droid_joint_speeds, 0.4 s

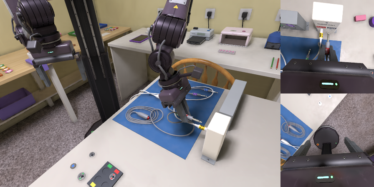R joints -3 2 -31 114 0 -111 30, 373 -48 1001, 0 0 -100, 0 -100 0, 110. L joints 61 45 -99 79 -49 -38 160, 530 322 871, 31 28 -91, 67 -74 0, 11. Torso joints 900. Base. Camera 882 141 1255, -81 9 -59, 18 98 -10

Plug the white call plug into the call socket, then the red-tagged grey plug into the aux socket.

[0.00, 0.00, 0.00, -0.01, 0.00, 0.01, 0.00, 0.00, -0.29, -0.27, 0.16, -0.50, 0.29, 0.03, -0.33, 1.00, 0.004, 0.000, 0.000, 0.000]
